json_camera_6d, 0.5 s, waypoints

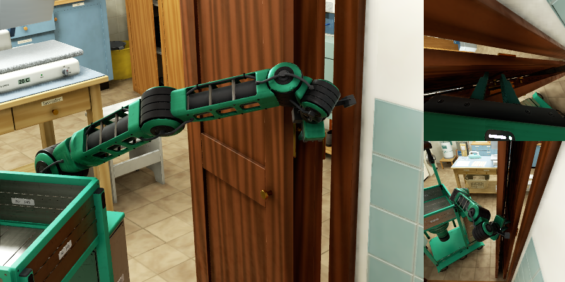R 238 -33 1851, -3 23 97, 7 97 -23, 34. Camera 1795, -4 -92 -38
{"arm": {"position": [0.238, -0.033, 1.851], "rotation": [0.997, -0.063, 0.041, 0.070, 0.971, -0.229], "gripper": 0.034}}

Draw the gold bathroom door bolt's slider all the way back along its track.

{"arm": {"position": [0.251, -0.033, 1.796], "rotation": [0.985, 0.035, -0.169, -0.086, 0.948, -0.305], "gripper": 0.050}}
